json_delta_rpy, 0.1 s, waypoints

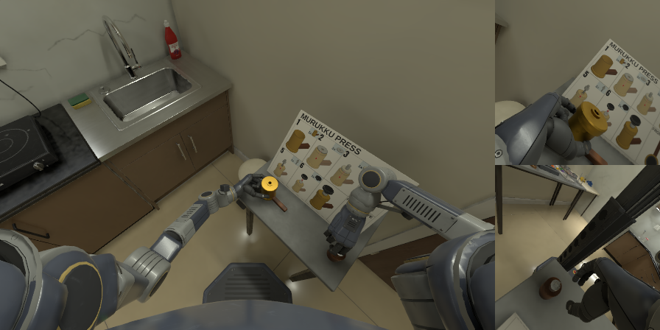R 237 -284 115, 0 0 -100, -86 52 0, 36, tips 15 21 125, 23 72 126, 6 73 125, -10 40 66, -21 39 60. L 451 -79 47, -16 -95 -25, -99 17 0, 34, tips 16 -13 125, 16 -79 125, 6 -45 63, -10 -43 56, -22 -42 51. Base. Head 0 57. Camera 102 -1 762, 54 0 -84, 0 -100 0

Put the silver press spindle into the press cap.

{"right": {"position": {"x": -24.0, "y": -22.7, "z": -12.1}, "rotation": {"roll": -0.5, "pitch": 0.0, "yaw": 5.3}, "thumb": {"thumb_x": 0.1, "thumb_y": -0.3, "thumb_z": 0.0}, "index": {"index_x": 0.0, "index_y": 0.2, "index_z": 0.0}, "middle": {"middle_x": 0.0, "middle_y": 0.2, "middle_z": 0.1}, "ring": {"ring_x": -0.1, "ring_y": 0.0, "ring_z": 0.1}, "little": {"little_x": -0.3, "little_y": 0.1, "little_z": -0.4}}, "left": {"position": {"x": 0.2, "y": -0.2, "z": -0.3}, "rotation": {"roll": 0.3, "pitch": -0.1, "yaw": -0.4}, "grip": 0.20, "thumb": {"thumb_x": 3.5, "thumb_y": -25.9, "thumb_z": -4.9}, "index": {"index_x": 1.9, "index_y": 25.1, "index_z": -4.8}, "middle": {"middle_x": 0.0, "middle_y": 0.0, "middle_z": -0.1}, "ring": {"ring_x": -0.2, "ring_y": 0.2, "ring_z": -0.1}, "little": {"little_x": 0.7, "little_y": 0.8, "little_z": 0.7}}, "head": {"pan": 0.4, "tilt": -0.2}}
